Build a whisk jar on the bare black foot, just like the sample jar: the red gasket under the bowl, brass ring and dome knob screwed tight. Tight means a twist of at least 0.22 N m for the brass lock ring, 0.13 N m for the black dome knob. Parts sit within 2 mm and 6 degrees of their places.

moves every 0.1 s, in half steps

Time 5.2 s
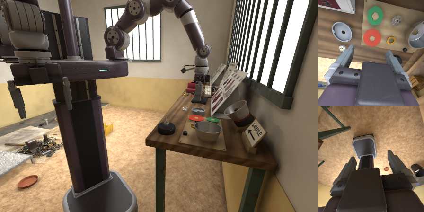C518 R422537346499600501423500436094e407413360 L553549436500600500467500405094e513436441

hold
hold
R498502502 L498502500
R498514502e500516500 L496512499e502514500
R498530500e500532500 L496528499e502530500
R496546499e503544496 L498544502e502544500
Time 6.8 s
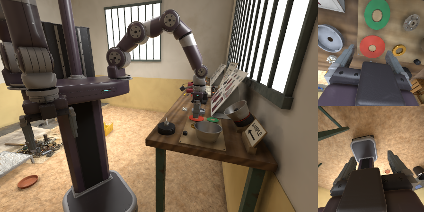C518 R422561346499600501423500436094e406436360 L553573435500600500467500405094e513459441

hold
hold
hold
L499512496
L498524491
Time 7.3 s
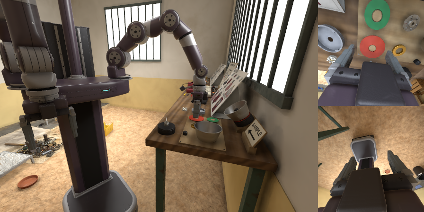C518 R422560346499600501423500436094e407436360 L553573435500600500467500405094e513459441

L498528491
L497524495
L496514499
L498504502
hold
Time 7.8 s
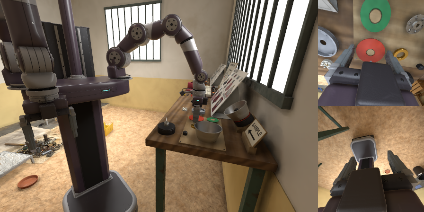C518 R422561346499600501423500436094e407436360 L553579434500600500467500405094e515463440

hold
L498498500500500500460
L498498500500500500460
L496498499500500500460
L496498499500500500490
L498498502500500500490
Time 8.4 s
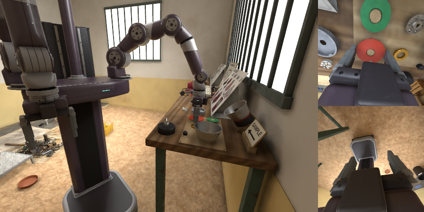C518 R422561346499600501423500436094e407436360 L553579434500600500467500405083e515463440

L498498502500500500490
hold
hold
L498498500
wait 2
L498474500
L494446497
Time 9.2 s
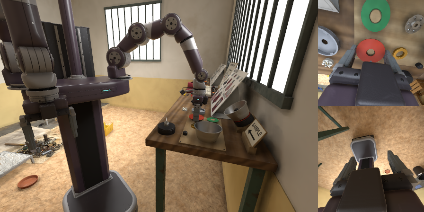C518 R422561346499600501423500436094e407436360 L553576434500600500467500405083e515462440

L481424482
L464422463
L446442441
L433470426
L426490419
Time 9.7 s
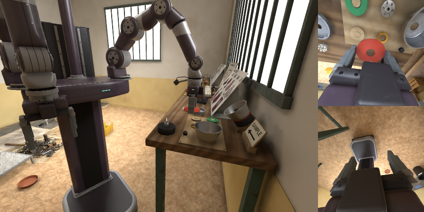C518 R422561346499600501423500436094e407436360 L541562421500600501467501405083e504449434

L422498416
L422498418
L425498423
L439498435
L456500455
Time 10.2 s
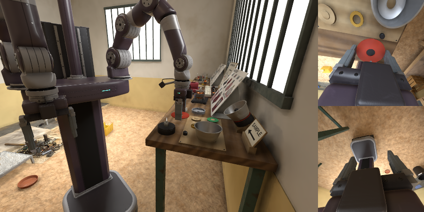C518 R422561346499600501423500436094e407436360 L524562403500600501467501405083e495445422

L476500477
L491500492
hold
hold
L476500508
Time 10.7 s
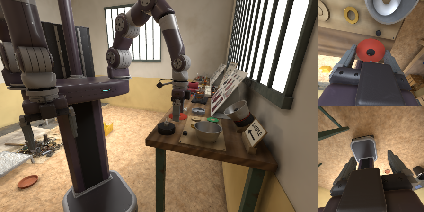C518 R422561346499600501423500436094e407436360 L522562401500600500467500405083e493445420

L453502513
L440510517498502500500
L439520519
L459534513500500500500
L481540504
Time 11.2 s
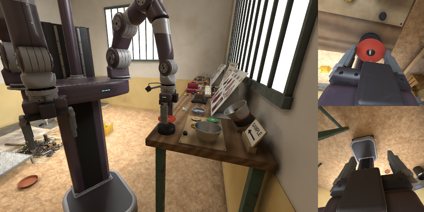C518 R421561346499600501423500436094e407436360 L510568404500600500467500406083e490445419

L493528503
hold
hold
hold
hold
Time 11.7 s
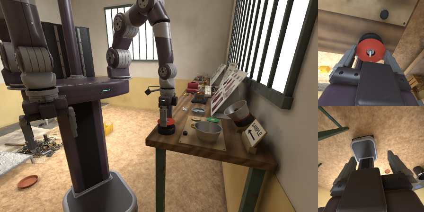C518 R421561346499600501423500436094e407436360 L509571405500600500467500406083e492447418

L500500500
hold
L500504502
L500508502
L498510502
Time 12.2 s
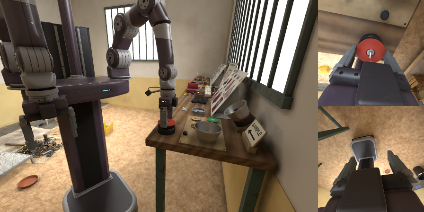C518 R422561346499600501423500436094e407436360 L510572405500600500467500406083e492448417

L498498500
hold
hold
hold
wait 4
L500500502
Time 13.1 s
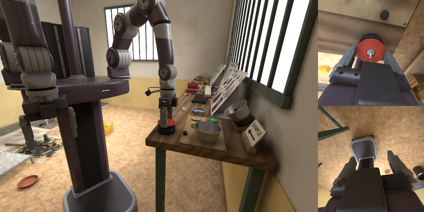C518 R422561346499600501423500436094e407436360 L510572404500600500467500406083e492448417

L500502502
L498506502
L498510502
L498510500
L498508500
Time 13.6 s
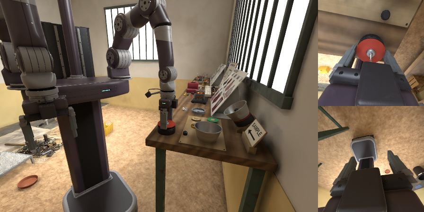C518 R422561346499600501423500436094e407436360 L510574405500600500467500406083e494450417

L498508502
L500510502
L500510502
L500498502
hold
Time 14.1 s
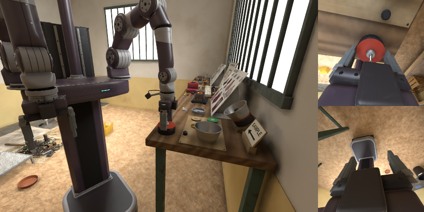C518 R421561346499600501423500436094e407436360 L510575405500600500467500406083e494451416

L500498500
hold
hold
hold
L498500502500500500514
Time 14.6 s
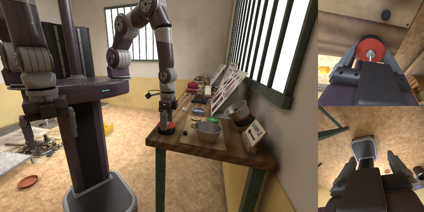C518 R422561346499600501423500436094e407436360 L510575405500600500467500406083e494451416

hold
L498498500
hold
hold
hold
L500498502
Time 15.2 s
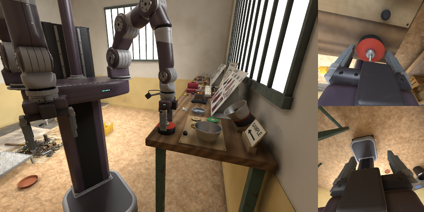C518 R422561346499600501423500436094e407436360 L510575405500600500467500406094e494451416

L500478502
L502450500
L523432498496500501500
L552430496489500502474
L581448493485498505500
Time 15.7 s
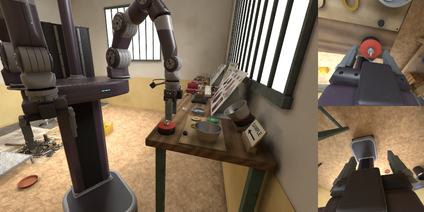C518 R421561346499600501423500436094e407436360 L517561404499600495467495406068e491443422

L600474490482498507467
L608494490482500507500
L610498490483500505491
L608498490481498504500
L604500489481498504500
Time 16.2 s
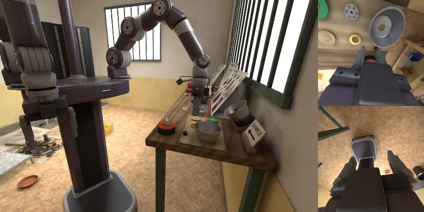C518 R422561346499600501423500436094e406436360 L545560401492597479469478408034e504451428

L587508492485500503500
L562516495492500500500
L533514498
L511506498
hold
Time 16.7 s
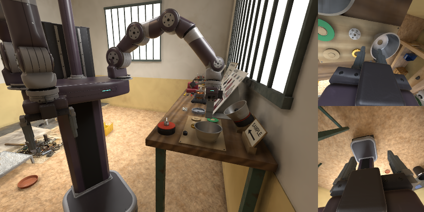C518 R422561346499600501423500436094e406436360 L557563399491596474469473409034e513461430

hold
L496518491498500500500
L493538484
L493544482
L494534487
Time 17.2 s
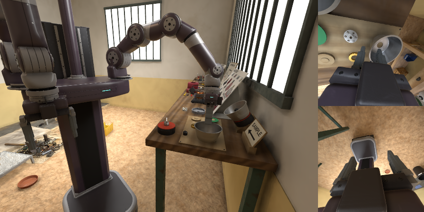C518 R422561346499600501423500436094e407436360 L556570396491596473469472409034e514465428

L495520493
L496508499
hold
hold
L498498500500500500466
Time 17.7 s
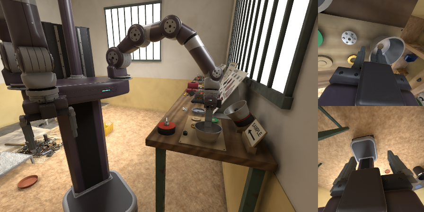C518 R422561346499600501423500436094e406436360 L556572396491596473469472409034e515467427

hold
hold
hold
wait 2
L498476500
L496454501
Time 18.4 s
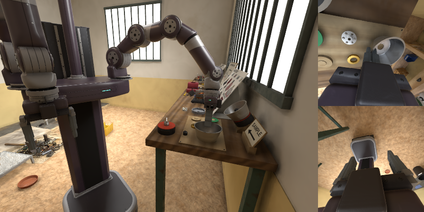C518 R422561346499600501423500436094e406436360 L556571396491596474469472409005e515467427

L489428504500498500500
L477418512500496500500
L455428524500496500500
L434450534500496500500
L419472542500496502500
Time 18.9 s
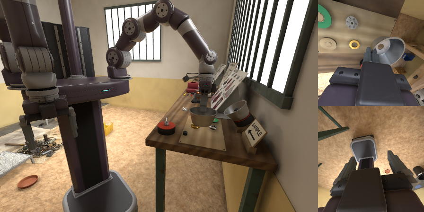C518 R422561346499600501423500436094e407436360 L547555400493596473472472408005e505451431

L414488545500496502500
L414496545500496502500
L418496544500496502500
L434496536
L450498525
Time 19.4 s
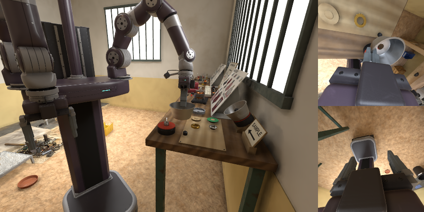C518 R422561346499600501423500436094e407436360 L528553411494596473475472407005e494441437

L473498513
hold
hold
hold
L477498506
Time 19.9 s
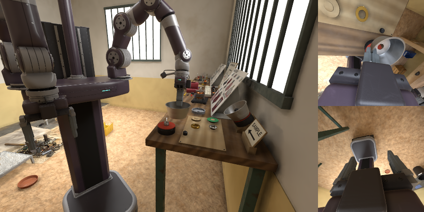C518 R422561346499600501423500436094e407436360 L525554413493596473475472407005e493440438

L453502509
L441510513
L443520512
L462532509
L481538504
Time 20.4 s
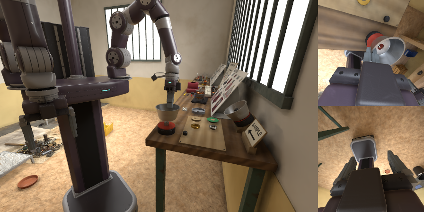C518 R421561346499600501423500436094e407436360 L513558415493596473475472407005e489440439

L493526503
hold
hold
hold
hold
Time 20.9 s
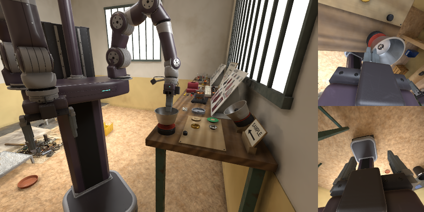C518 R422561346499600501423500436094e407436360 L512562416493596473475472407005e491442438

hold
L500500500
L500502500
L498506500
L498508502
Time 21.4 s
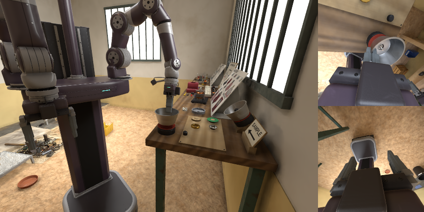C518 R422561346499600501423500436094e407436360 L513563416493596473475472407005e492443438

L498510502
L498508502
L498508500
L498510500
L498510502
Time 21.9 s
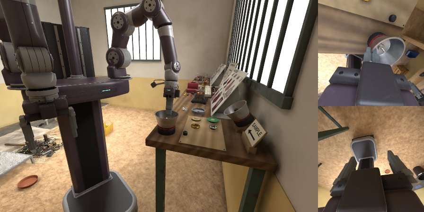C518 R422561346499600501423500436094e407436360 L513566416493596473475472407005e493446438

L498508502
L498498502
hold
hold
hold
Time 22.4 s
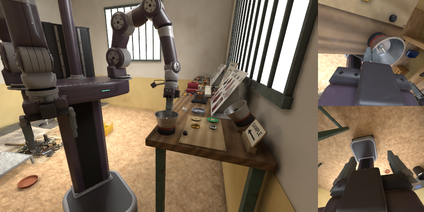C518 R422561346499600501423500436094e407436360 L513566416493596473475472407005e493446438

hold
hold
L498498500500500500527
hold
hold
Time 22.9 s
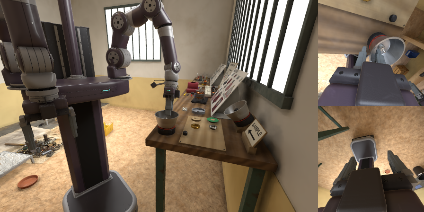C518 R422561346499600501423500436094e407436360 L512566416493596473475472407032e493446438

hold
R502498500500498500500
R522496504498492498500
R546492507497484495500 L500494502
R565490510495476493500 L506472509
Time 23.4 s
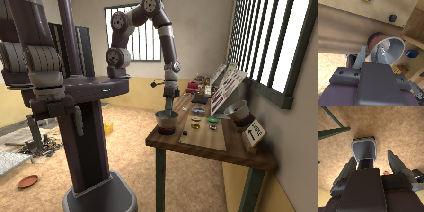C518 R428560347501600499429500430094e408436361 L513565416493596473475472407032e493446438

R576490517494470491500 L519452518
R587490527492466488500 L545448523502500500500
R597490537492464486500 L575456524504500499507
R601490546494464487500 L595476524511502498500
R599492556494464487500 L606492522513504496518
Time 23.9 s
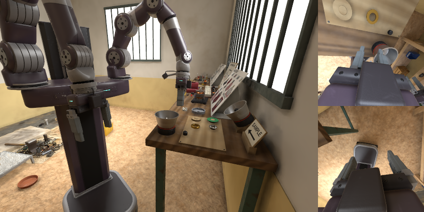C518 R452558355511599494453500412094e416437369 L530555421494597477474477406051e495441441

R596494563495464485500 L606500518515504497500
R590496572495464483500 L606498518515504495512
R585498579496466481500 L606498520515504495500
R577500586497466481500 L606500520514504492513
R570502591497466481500 L606506518514504492500
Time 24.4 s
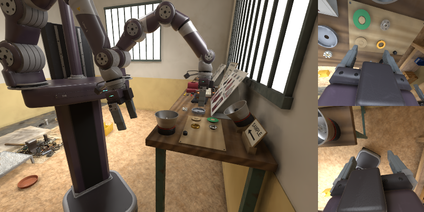C518 R474558374526596496482500402094e424441380 L558556426496599489470489405076e508451440

R565506596497468481500 L603514517514504492500
R558512601500470480500 L579542515514504492500
R549516605500470478500 L551568510513502494500
R536522600501474476500 L526570505509502496500
R524524590502478478500 L508554501
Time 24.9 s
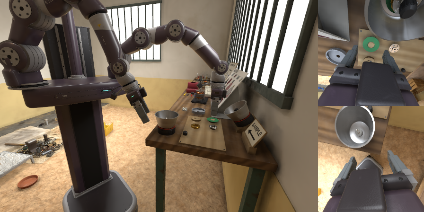C518 R488562398543590503508500400094e430447392 L574569429499600499467499406076e519469438

R510516555503486486500 L498528500
R502504523
hold
L498498500500500498500
hold
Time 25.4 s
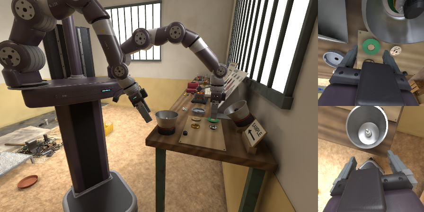C518 R489564402546588506512500401094e432450396 L574572428500600499467499406076e520471438

hold
hold
hold
R496496499
hold
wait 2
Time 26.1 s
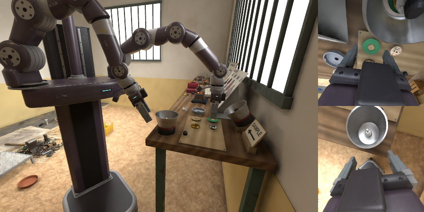C518 R489564402546588506512500401094e432449395 L574572429500600499467500406076e520471438

L498512500
L498526498
L498530498
L500524500
L498512502
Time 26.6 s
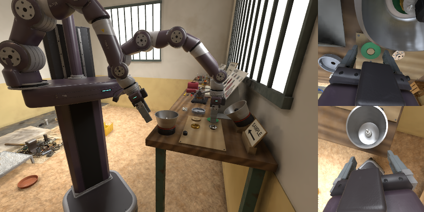C518 R489564402546588506512500401094e432449395 L574578428500600500467500406076e521476438

L498504502
hold
L496498499500500500460
L496498499500500500460
L498498500500500500460
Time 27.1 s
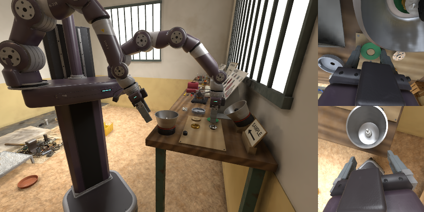C518 R489564402546588506512500401094e432449395 L574578428500600500467500406059e521476438

L498498500500500500490
L498498500500500500490
L498498500500500500490
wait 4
R500510500500500490500 L498472502
R506524501502500480500 L496444501
R508534501504500470500 L487416495
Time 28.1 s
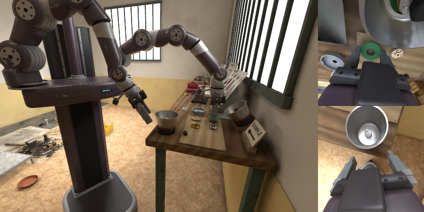C518 R490566402552585506512500401094e433452396 L574573428500600499467499406059e520472438

R512536502505500464500 L472406489
R516534501505500462500 L443422477
R520532502506500460500 L417448464
R524528503506502458500 L400476457
R528524503504502458500 L394490456
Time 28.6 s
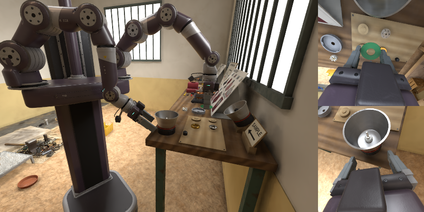C518 R495575403577564509511500401094e441470397 L559558422501600500467500406059e508453435

R536520505504500460500 L394498456
R546516507504500460500 L392498455
R560512507505500464500 L392498455
R568506509503500472500 L392498455
R546500507501500482500 L394498456
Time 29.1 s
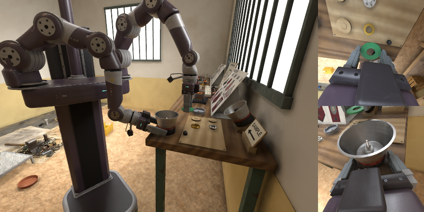C518 R509580404592537510511500401094e446490397 L532558411501600500467500406059e495444428

R516498503 L400498457
L417502466
L439504476
L468504488
L487500495
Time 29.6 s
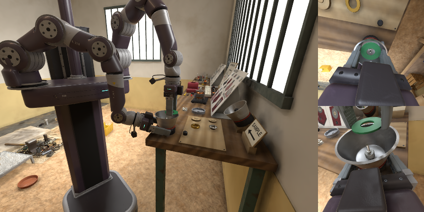C518 R511580405594534510511500401094e446492398 L514558403500600500467500406059e486441423

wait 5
L496498499
hold
hold
L498498500
hold
L491502502
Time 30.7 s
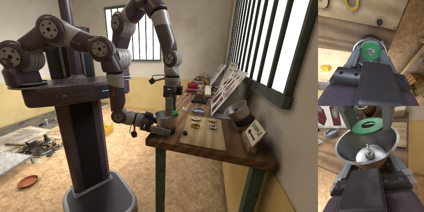C518 R511580405594534510511500401094e446492398 L514558403500600500467500406059e486441423

L476510508
L470520509
L477532506
L487536504
L493534503
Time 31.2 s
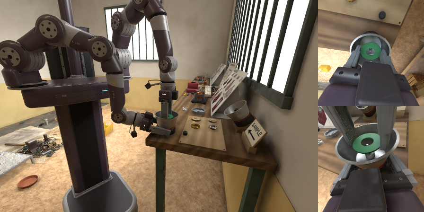C518 R511580405594534510511500401094e446492398 L510564404500600500467500406059e488444420

L496522501
L498510500
L498502500500500498514
L498498500500500498503
hold
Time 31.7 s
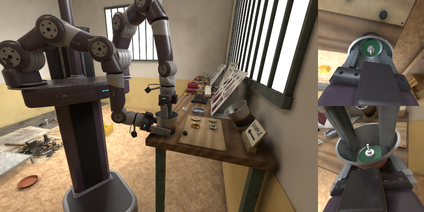C518 R511580405594534510511500401094e446492398 L509568404500600500467500406061e489446419

L498498500
hold
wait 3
R498496500 L498498502500500500494
R498494500 L498492502
L504470503
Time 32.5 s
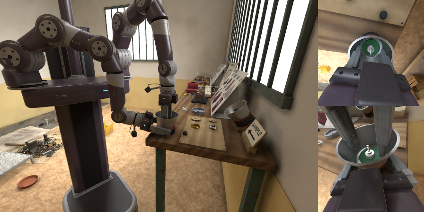C518 R512579405594534510511500401094e446491397 L509567405500600500467500406055e489446419

L516448503
L545446511
L574456516
L598474521
R500498500500500500460 L604492522
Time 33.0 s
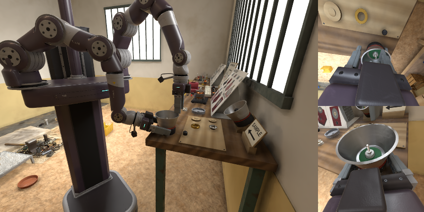C518 R511579405594534510511500401093e446491397 L527557408500600500467499406055e491442426

R498498500500500500460 L603508524
R498498500500500500460 L597522523
R498498500500500500490 L572552516
R498498500500500500490 L543578510
R498498500500500500490 L517576505
